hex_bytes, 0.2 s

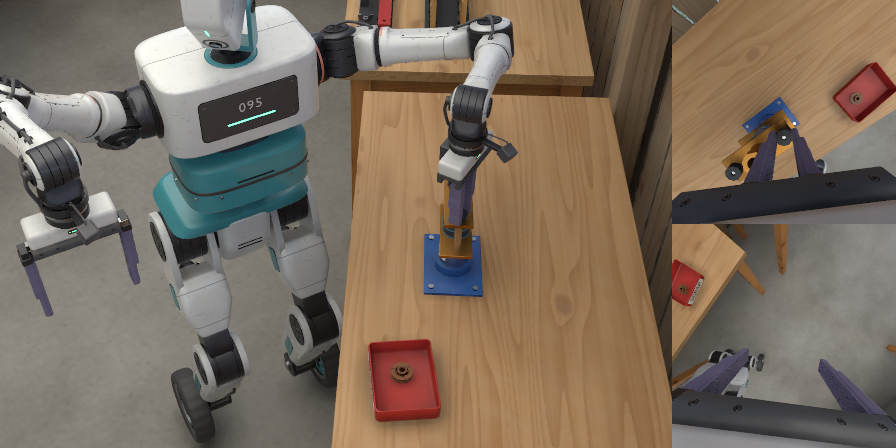R -404 1108 983, 0 100 0, -89 0 -45, 128. L 208 1270 1311, 0 100 0, -54 0 -84, 27. Camera 2301, -2 70 71, 100 2 0

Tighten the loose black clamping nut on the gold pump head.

8008008008008008000007FF8057FF7FD80096FFF5
